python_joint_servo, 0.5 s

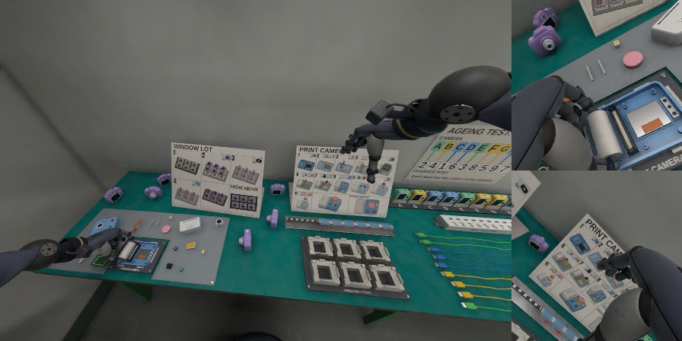R joints -4 119 20 126 95 -58 50, 450 -308 387, 0 0 -100, 100 0 0, 96, tips 15 -12 123, 21 106 124, 4 106 125, -13 107 122, -28 104 102. L joints 65 81 -102 92 115 -19 -20, 472 432 33, -4 -22 -97, -98 20 0, 35, tips 15 -12 124, 15 -79 125, 7 -45 62, -10 -43 56, -22 -42 51. Torso joints 740. Base. Camera 134 -10 657, 76 -8 -65, -11 -99 0
right.servo_j([-0.064, 2.074, 0.346, 2.199, 1.651, -1.013, 0.867])
right.gripper.move(0.096)
right.move_thumb(0.015, -0.012, 0.123)
right.move_index(0.021, 0.106, 0.124)
right.move_middle(0.004, 0.106, 0.125)
right.move_ring(-0.013, 0.107, 0.122)
right.move_little(-0.028, 0.104, 0.102)
left.servo_j([1.139, 1.410, -1.775, 1.598, 2.007, -0.324, -0.354])
left.gripper.move(0.035)
left.move_thumb(0.015, -0.012, 0.124)
left.move_index(0.015, -0.079, 0.125)
left.move_middle(0.007, -0.045, 0.062)
left.move_ring(-0.010, -0.043, 0.056)
left.move_little(-0.022, -0.042, 0.051)
torso.move(0.740)
base.move(0.000, 0.000, 0.000)

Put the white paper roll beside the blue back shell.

right.servo_j([-0.065, 2.075, 0.346, 2.198, 1.651, -1.013, 0.867])
left.servo_j([1.142, 1.412, -1.775, 1.601, 1.999, -0.327, -0.345])
left.gripper.move(0.038)
left.move_thumb(0.016, -0.009, 0.124)
left.move_index(0.015, -0.081, 0.125)
left.move_middle(0.007, -0.045, 0.063)
left.move_little(-0.021, -0.041, 0.051)
base.move(0.000, 0.000, -0.001)
